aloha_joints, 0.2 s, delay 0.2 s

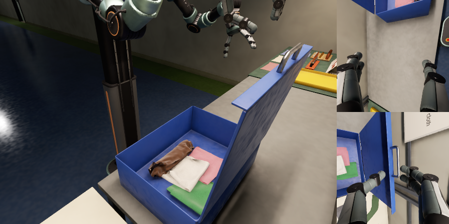R joints 62 6 76 21 -98 1, 747 -217 1406, 61 26 -74, 77 0 64, 32, tips 0 -25 145, 12 24 146, -12 23 147. L joints 5 45 123 54 -85 22, 500 301 1195, 45 -26 -85, -88 0 -47, 126, tips 0 75 146, 12 -74 147, -12 -74 147. Torso joints 944. Base. Camera 895 -668 1458, -56 63 -54, 75 66 0
[0.081, 0.786, 2.152, 0.948, -1.490, 0.389, 1.00, 0.000, 0.075, 0.146, 0.012, -0.074, 0.147, -0.012, -0.074, 0.147, 1.075, 0.102, 1.334, 0.363, -1.717, 0.015, 0.25, 0.000, -0.025, 0.145, 0.012, 0.024, 0.146, -0.012, 0.023, 0.147, 0.944, 0.000, 0.000, 0.000]

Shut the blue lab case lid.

[0.083, 0.783, 2.150, 0.946, -1.492, 0.387, 1.00, 0.000, 0.075, 0.145, 0.012, -0.074, 0.147, -0.012, -0.073, 0.147, 1.087, 0.092, 1.284, 0.352, -1.682, 0.003, 0.26, 0.000, -0.025, 0.145, 0.012, 0.024, 0.146, -0.012, 0.024, 0.146, 0.944, 0.000, 0.000, 0.000]
